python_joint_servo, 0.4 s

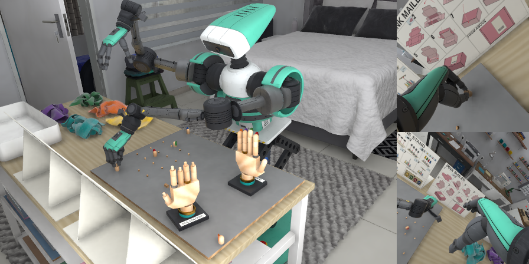R joints 119 63 -50 104 -95 112 -144, 461 -302 1193, 0 -1 -100, 100 0 0, 96, tips 15 -12 123, 21 106 124, 4 106 125, -13 107 122, -28 104 102. L joints 101 -12 -94 59 51 -72 75, 606 -191 844, 6 0 -100, -100 7 -6, 0, tips 15 -34 124, 17 -53 126, 7 -43 71, -10 -40 63, -21 -39 57. Torso joints 161. Base. Camera 1127 875 1512, -60 -67 -44, -72 69 -6
right.servo_j([2.075, 1.103, -0.875, 1.810, -1.663, 1.957, -2.516])
right.gripper.move(0.096)
right.move_thumb(0.015, -0.012, 0.123)
right.move_index(0.021, 0.106, 0.124)
right.move_middle(0.004, 0.106, 0.125)
right.move_ring(-0.013, 0.107, 0.122)
right.move_little(-0.028, 0.104, 0.102)
left.servo_j([1.760, -0.213, -1.647, 1.023, 0.884, -1.251, 1.302])
left.gripper.move(0.000)
left.move_thumb(0.015, -0.034, 0.124)
left.move_index(0.017, -0.053, 0.126)
left.move_middle(0.007, -0.043, 0.071)
left.move_ring(-0.010, -0.040, 0.063)
left.move_little(-0.021, -0.039, 0.057)
torso.move(0.161)
base.move(0.000, 0.000, 0.000)

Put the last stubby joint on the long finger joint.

left.servo_j([1.762, -0.209, -1.644, 1.027, 0.887, -1.248, 1.293])
left.move_thumb(0.016, -0.043, 0.122)
left.move_index(0.018, -0.043, 0.122)
left.move_middle(0.007, -0.043, 0.066)
left.move_ring(-0.010, -0.040, 0.058)
left.move_little(-0.021, -0.039, 0.053)
